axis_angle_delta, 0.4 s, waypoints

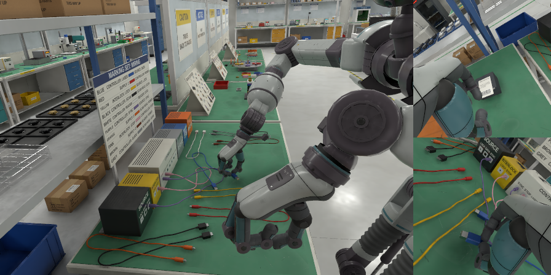R 570 -202 26, 0 0 -100, 87 50 0, 0, tips 24 46 132, 28 67 134, 9 54 85. L 467 493 309, 1 1 -100, -98 -18 -1, 10, tips 24 -37 133, 26 -80 135, 9 -54 93. Base. Camera 495 863 675, 14 -90 -40, -99 -14 -5

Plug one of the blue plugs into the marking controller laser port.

right position: 2.1 0.0 4.3; rotation: 0.01 0.00 -1.00 23.2; gripper: 0.0; thumb: 0.1 0.5 -0.2; index: 0.1 -0.5 -0.2; middle: 0.0 0.1 -0.6
left position: 0.0 0.0 0.0; gripper: 0.9; thumb: 0.0 0.0 0.0; index: 0.0 0.0 0.0; middle: 0.0 0.0 0.0
